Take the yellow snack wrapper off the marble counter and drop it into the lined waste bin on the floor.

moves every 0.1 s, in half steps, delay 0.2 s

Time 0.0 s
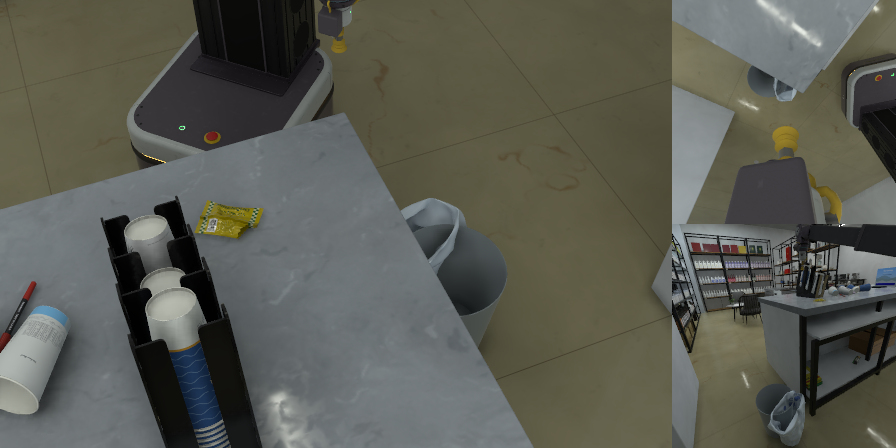C551 R501722519500600500409500541040e492681541

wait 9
R486508488
R471516475
R453526459
R445530450
R433536440
R427540434
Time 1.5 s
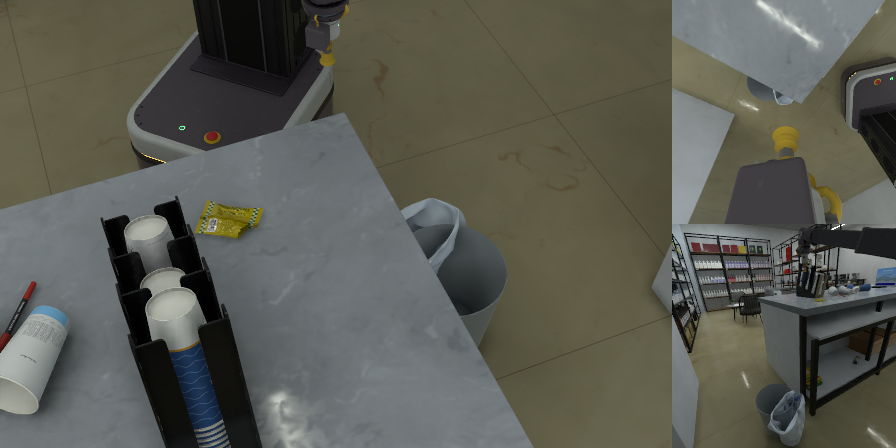C551 R493726512500600500409500541040e485685535

R423546432
R426546432
R426550432
R426554432
R431560438
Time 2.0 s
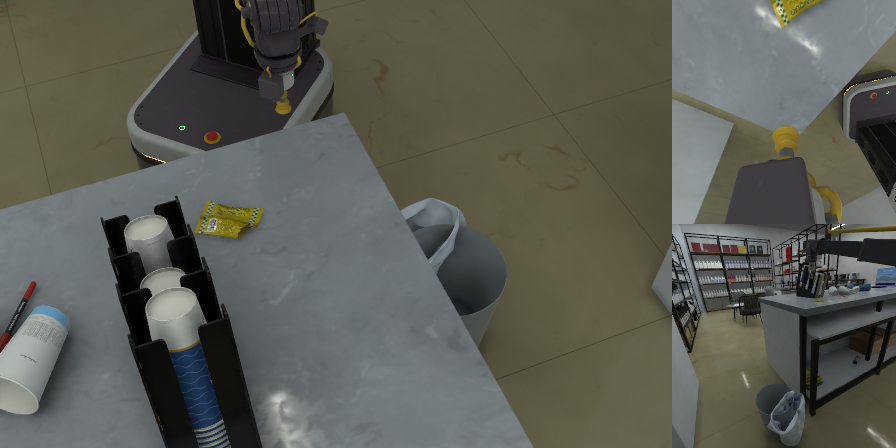C551 R477736497500600500409500541040e472693523

R434566441
R441576448
R448582453
R463584466
R474576478
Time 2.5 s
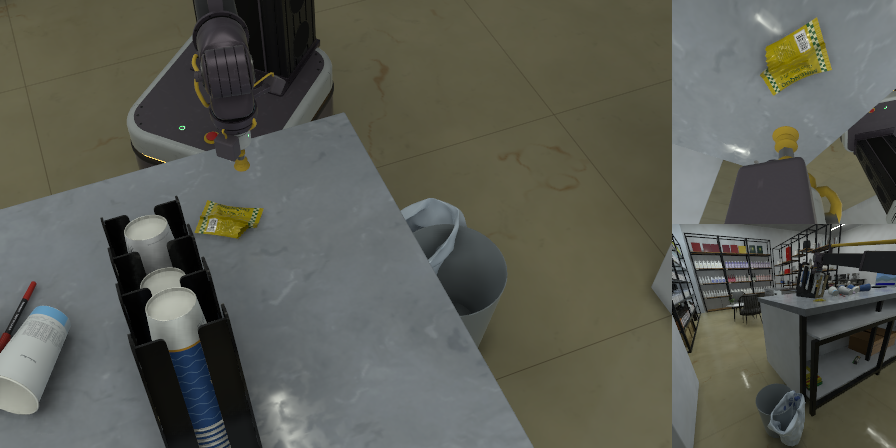C551 R460755482500600500409500541040e455711506

R486560491
R494544497
R500524500
R500508500
hold
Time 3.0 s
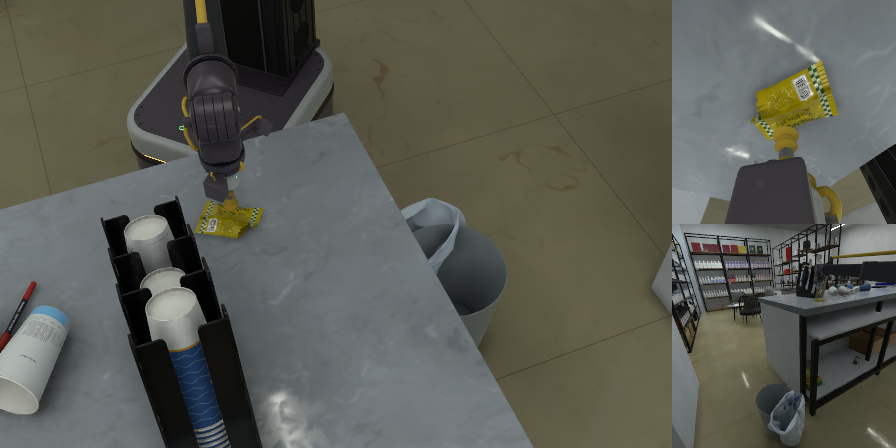C551 R456768479500600500409500541040e452722503

hold
R500502500500500500460
R497504503
R496508504
R494510505
R494510505
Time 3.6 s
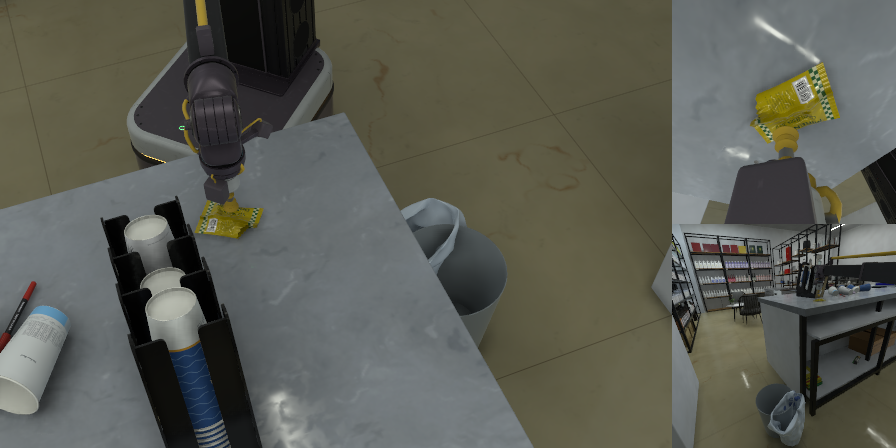C551 R456769479500600500409500541000e452724503

R494510505
R497512503
R499514501
R500514500
R500512500
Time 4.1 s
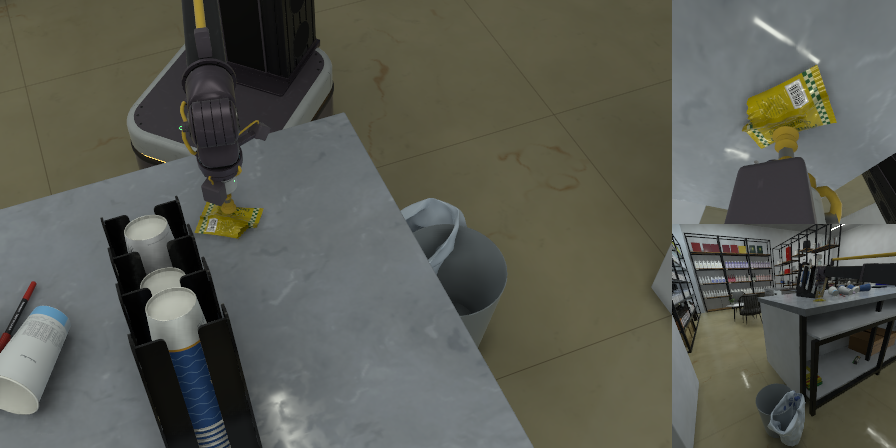C551 R455772480500600500409500541000e451727504

R500512500
R500512500
R500510500
R500512500
R499512499
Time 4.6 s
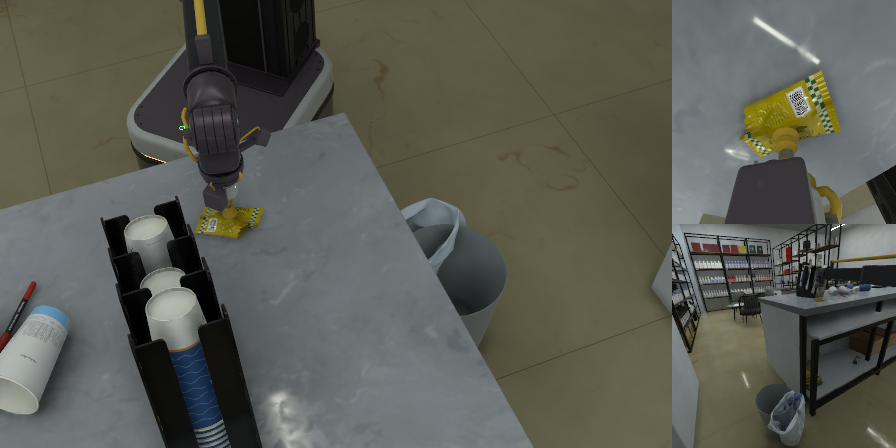C551 R455775480500600500409500541000e451729504

R499498499
R499496499
hold
hold
hold
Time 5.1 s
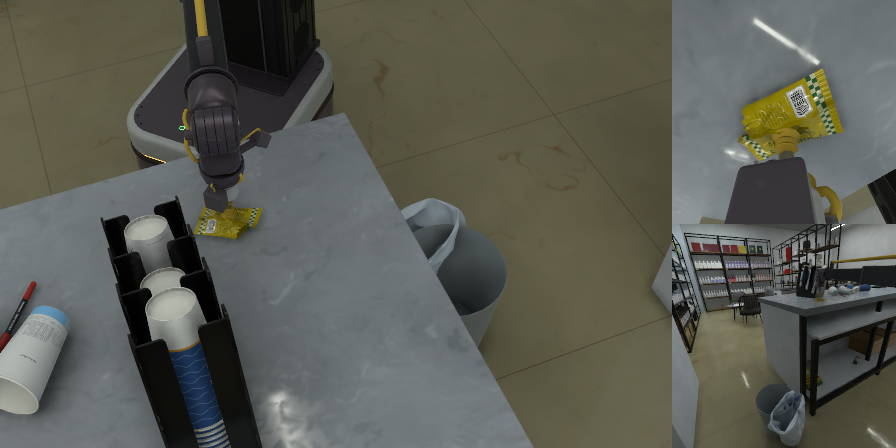C551 R455776480500600500409500541000e451729505

hold
R500478500
R501456501
R510432507
R525422515
R550424530
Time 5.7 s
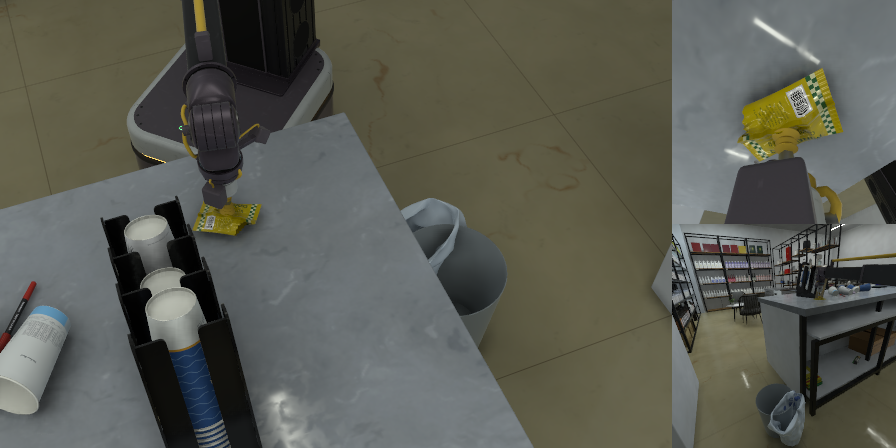C551 R455770480500600500409500541000e451723505

R573438547501498499500
R591464557501494499500
R598484562500490500500
R602498563500488500500
R604500565501486499500
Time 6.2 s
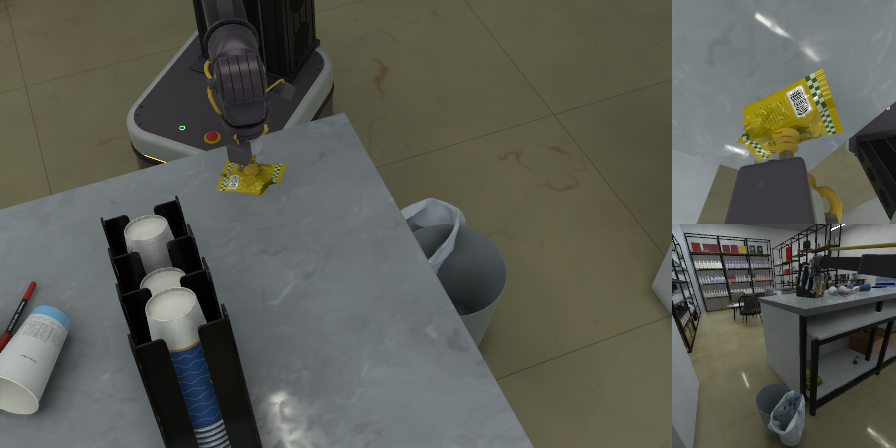C551 R471756490500600500408500539000e467711515

R602500563501486499500
R602500563501486499500
R601500564500486500500
R604500565501486499500
R602498563501488499500
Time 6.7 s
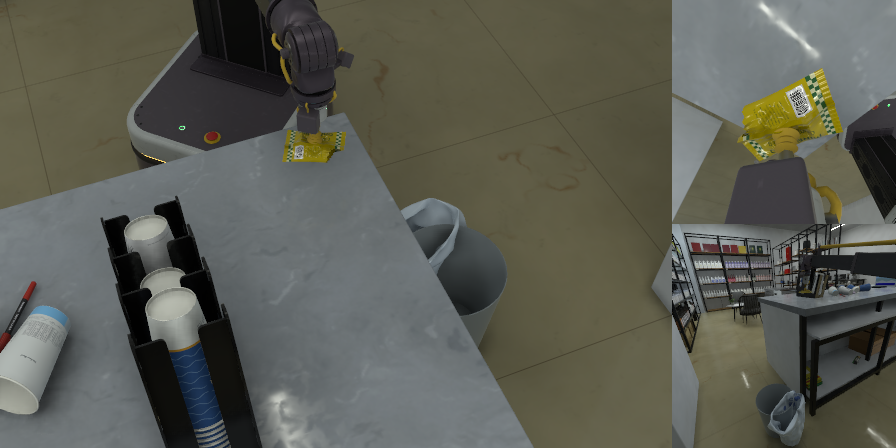C551 R493756504500600500404500529000e485711527

R602500563501488499500
R601502564500486500500
R600506563500486500500
R601512562501486499500
R600522560501488499500
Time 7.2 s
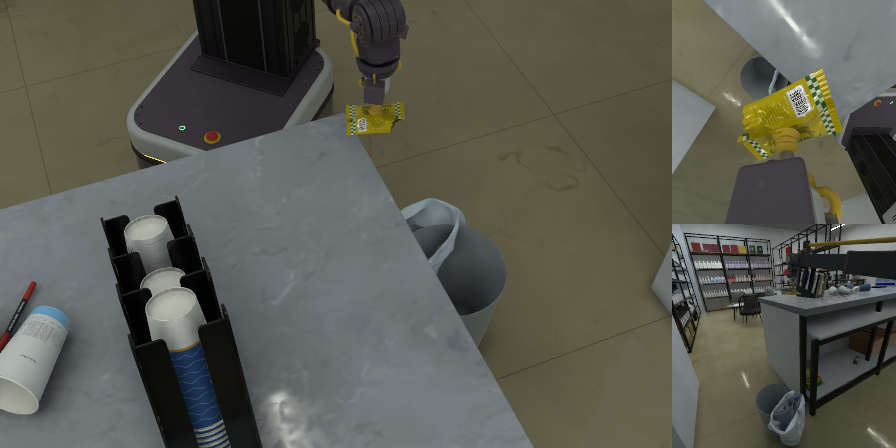C551 R521756521500600500401500517000e512712545

R597538560501488499500
R593552559500488500500
R583566551500486500500
R576578547501486499500
R564592539501486499500
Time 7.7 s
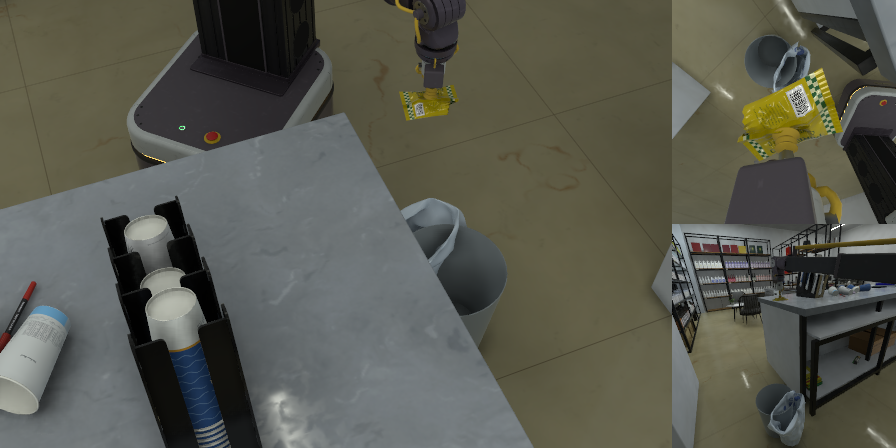C551 R545764536500600500400500506000e533721558

R553600533501488499500
R541608527500486500500
R533614521500486500500
R526614517500486500500
R522616515501488499500
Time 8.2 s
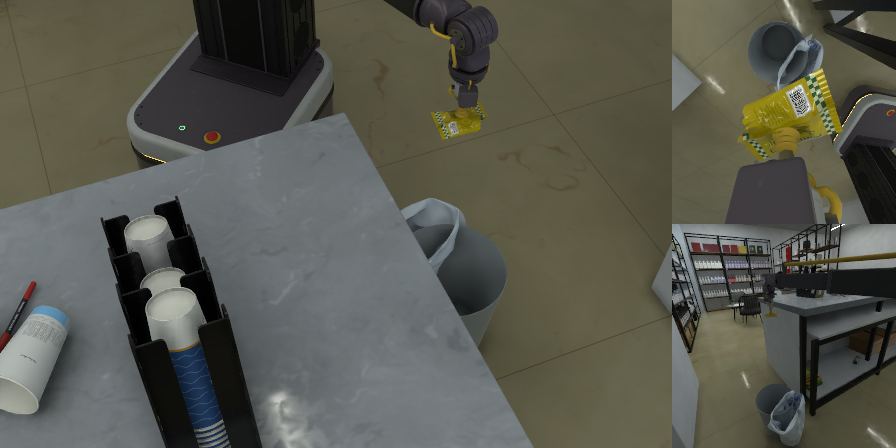C551 R558785544500600500400500495000e543738564

R521616513501488499500
R519618512501486499500
R521616513500486500500
R521616513500486500500
R519616512500488500500
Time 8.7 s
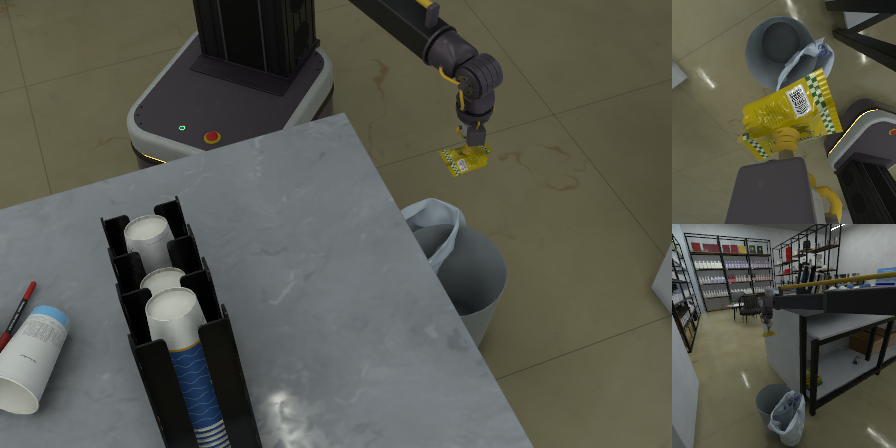C551 R564817548500600501401500483000e549769567

R518618511500488500500
R518618511500486500500
R515618510500486500500
R514618509501486499500
R510620507501488499500
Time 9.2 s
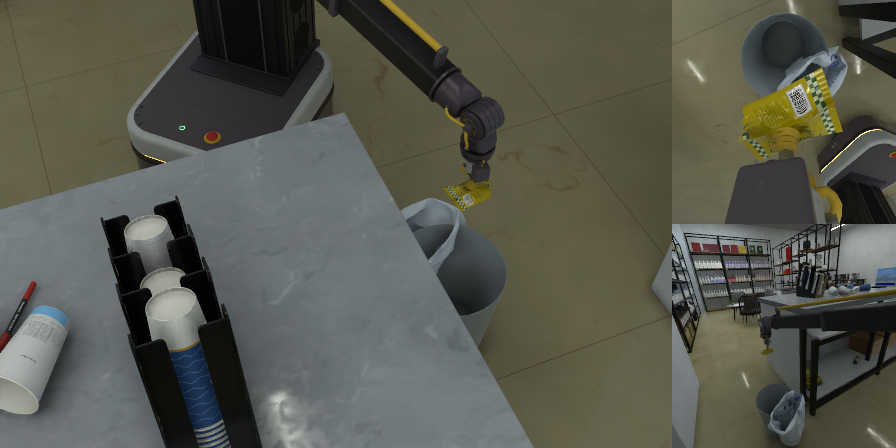C551 R569846551500600500404500472000e554795570

R511618506500488500500
R508616506500488500500
R507606504500488500500
R503592503500490500500
R503568500500492500500
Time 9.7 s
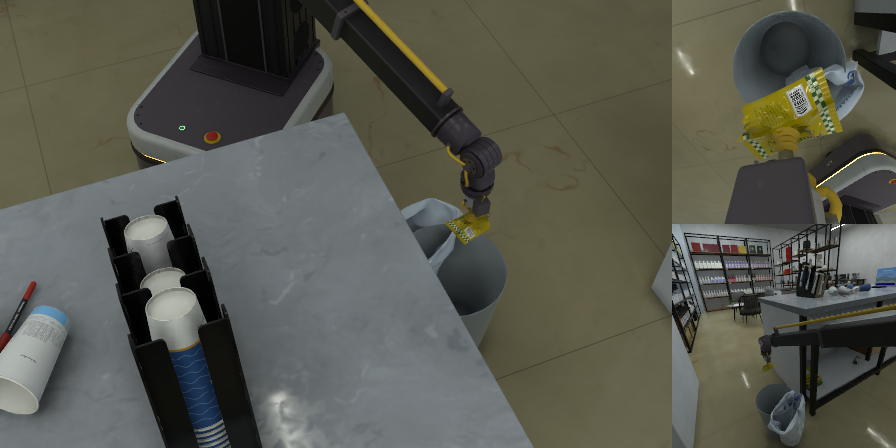C551 R572876553500600500408500462000e556822570

R500550500500494500500
R500526500
hold
hold
hold
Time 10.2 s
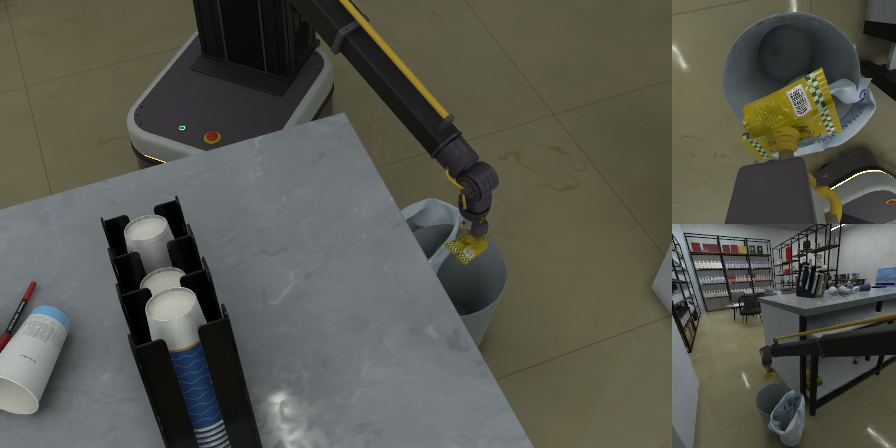C551 R572889553500600500410500457000e556832570

R500502500
R500510500e501510499
R500522500
R500534500e501532499
R500542500e501542499
R500552500e501552499
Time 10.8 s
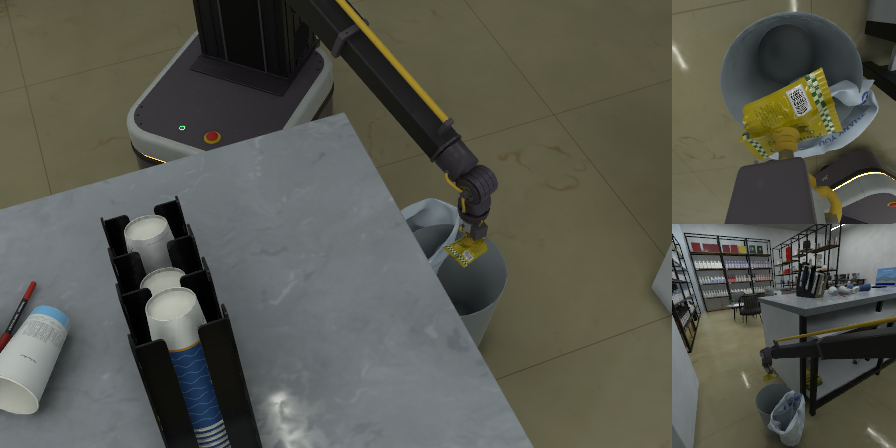C551 R572893553500600500410500457000e556835570

R500554500e501552499
R500550500e501552499
R500548500e501548499
R500548500e501550499
R500550500e501550499
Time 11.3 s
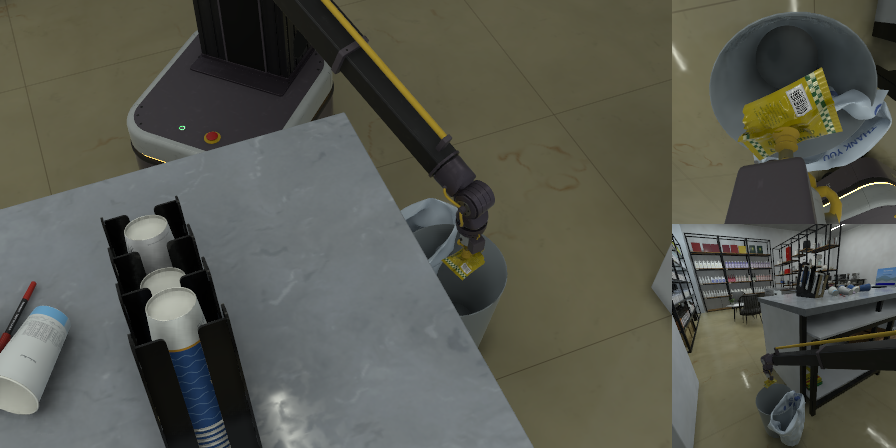C551 R572906553500600500410500457000e556848570

R500550500e501550499
R500550500e501550499
R500550500e501550499
R500552500e501552499
R500548500e501550499
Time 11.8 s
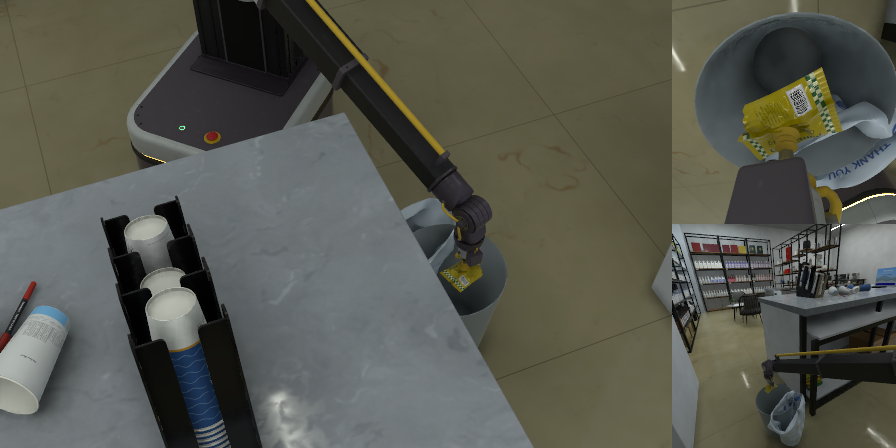C551 R572918553500600500410500457000e556861570

R500548500e501548499
R500550500e501550499
R500550500e501550499
R500500500e500502500
Re500480500
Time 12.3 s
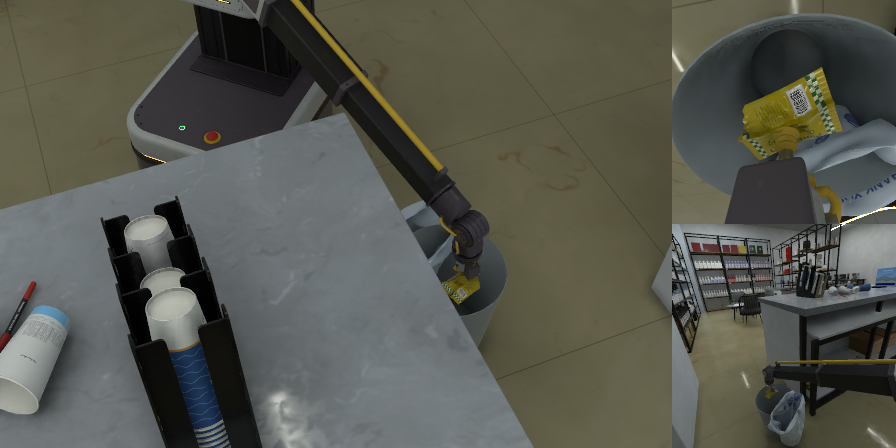C551 R572931553500600500410500457000e556873570

hold
hold
hold
hold
R500498500
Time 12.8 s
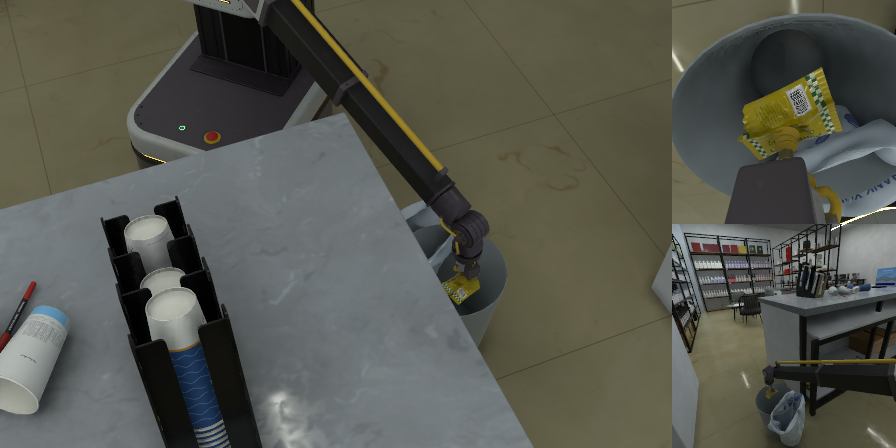C551 R572928553500600500410500457000e556871570

Re500500500
Re500502500
Re500504500
Re501504501
Re500502500
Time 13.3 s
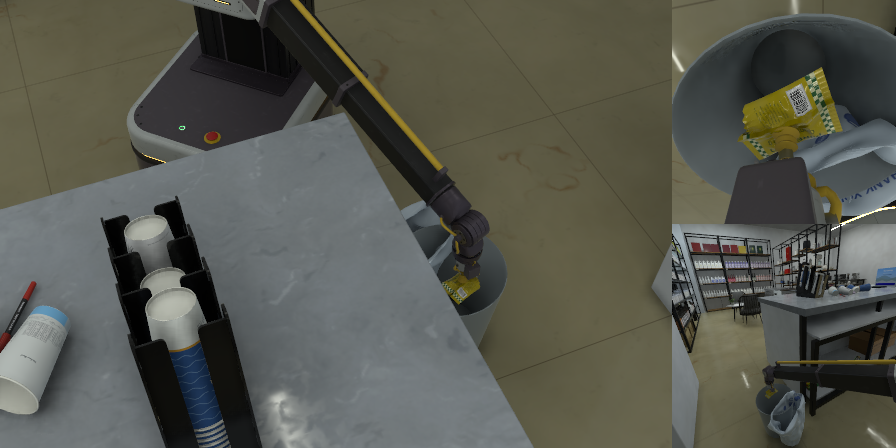C551 R572928553500600500410500457000e556870570

Re501502501
R500500500e500504500
hold
hold
hold
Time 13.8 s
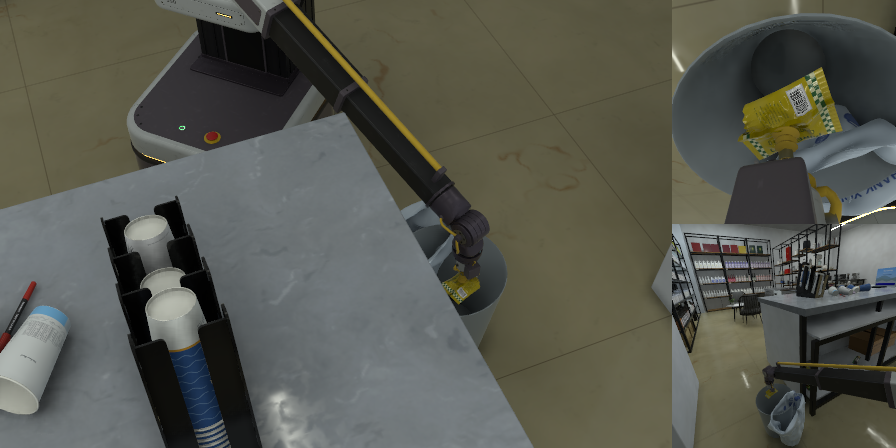C551 R572928553500600500410500457000e556871571

hold
hold
hold
R500524500
R500546500
R500554500
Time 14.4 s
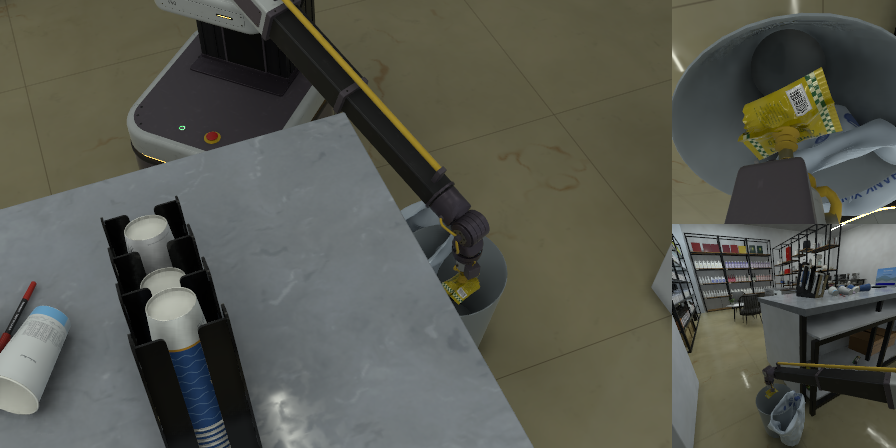C551 R572929553500600500410500457000e556872571

R500540500
R500520500
R500508500
hold
hold
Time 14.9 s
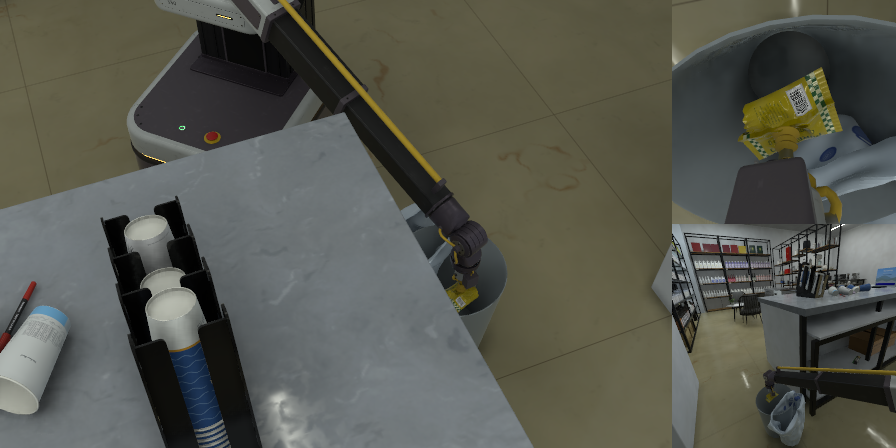C551 R572938553500600500410500457000e556880570

R500500500500500500530
hold
hold
hold
hold
hold
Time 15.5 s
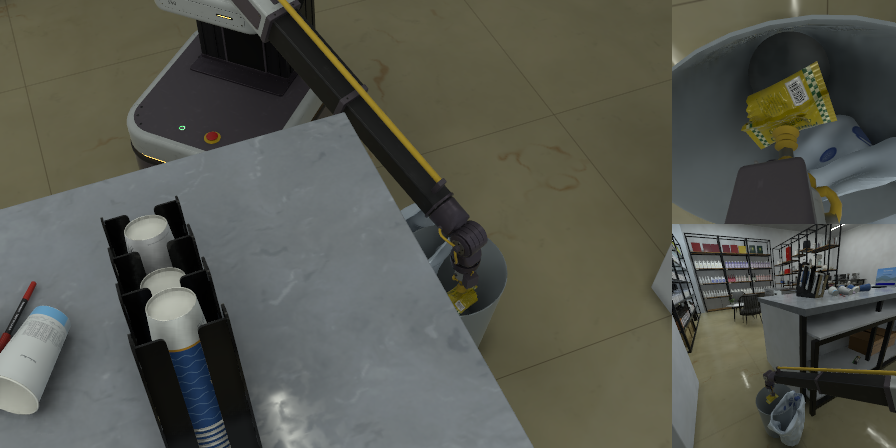C551 R572938553500600499410500457040e556880570

R500488500
R500468500
R500442500
R500420500
R500400500
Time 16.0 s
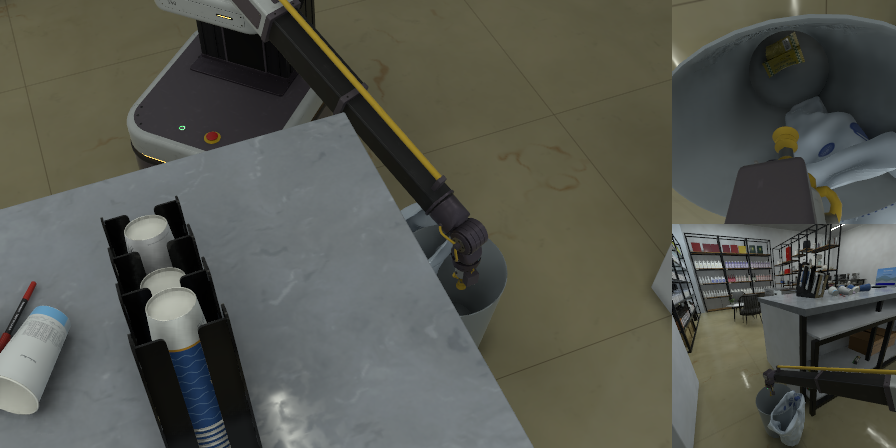C551 R572932553500600500410500457040e556875571

R499386501
R499386501
R500398500
R500420500
R500438500
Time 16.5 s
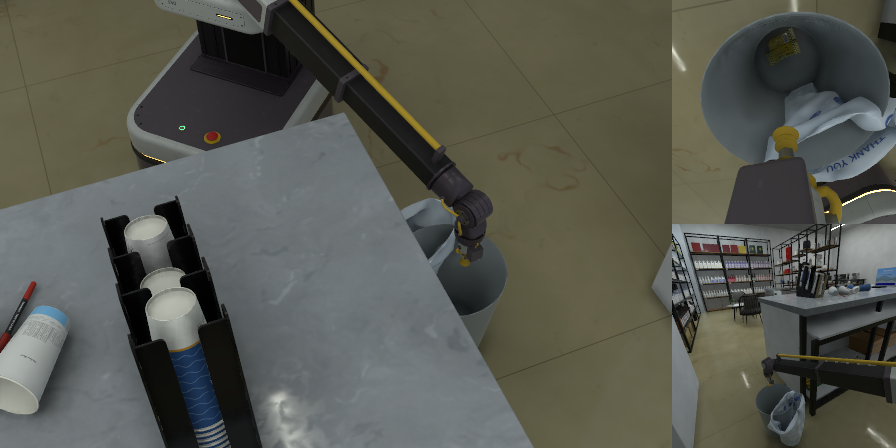C551 R572909553500600500410500457040e556856571

R500460500
hold
R500496500
hold
hold
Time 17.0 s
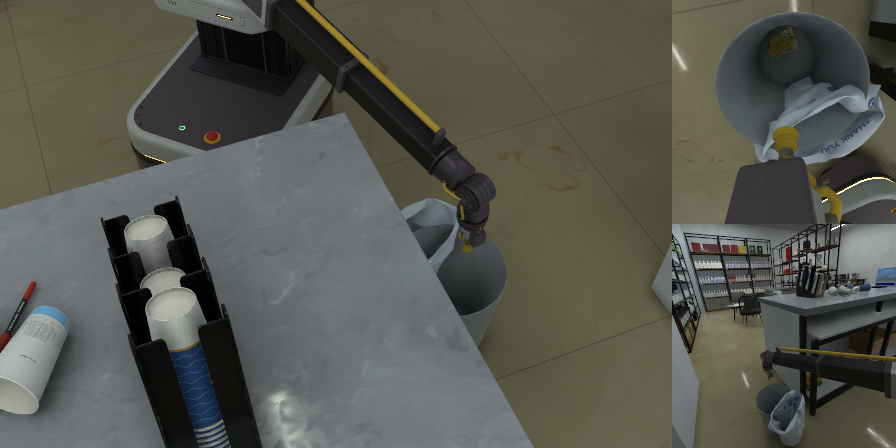C551 R572898553500600500410500457040e556844571

hold
hold
hold
hold
hold
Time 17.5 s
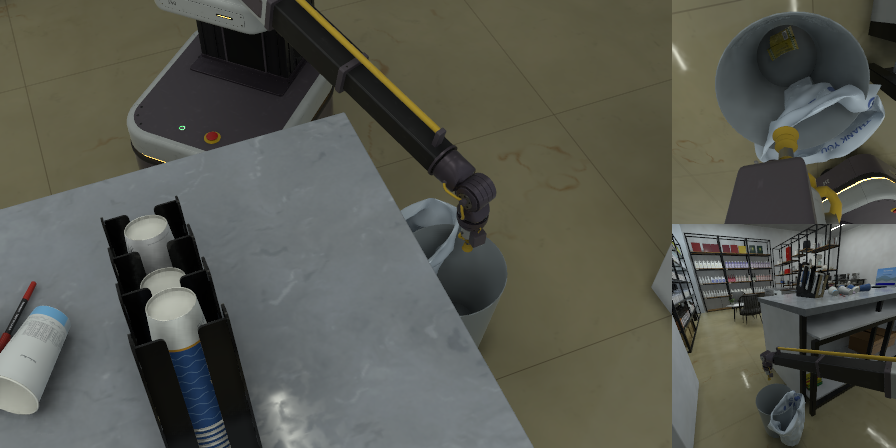C551 R572897553500600500410500457040e556844571

hold
hold
hold
hold
hold
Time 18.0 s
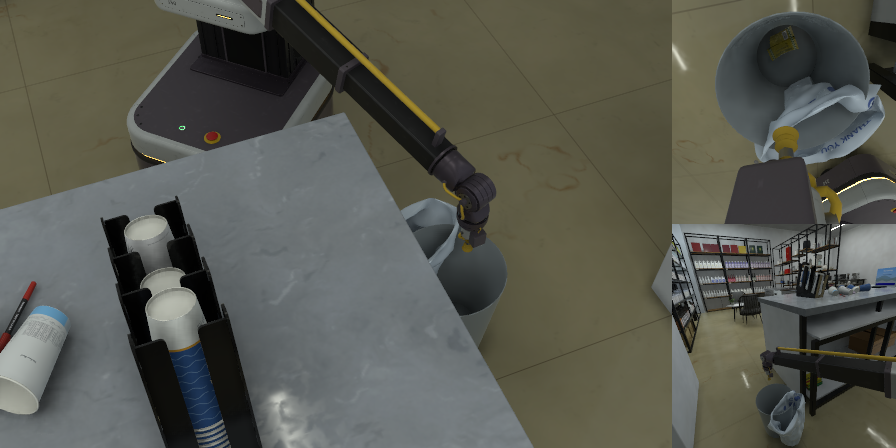C551 R572897553500600500410500457040e556844571

done
